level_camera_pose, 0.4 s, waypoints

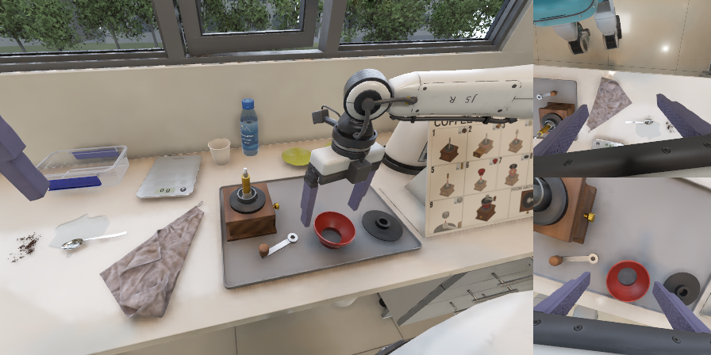R 145 364 317, -1 100 0, 93 1 37, 118. L -291 135 125, 0 100 0, -91 0 -41, 128. Base. Camera 466, 0 64 77, 100 0 0
R536591329499600500593501537118 L427534281500600500409500459128 B500500500

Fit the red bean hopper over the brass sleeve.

R541596328500600500593500537118
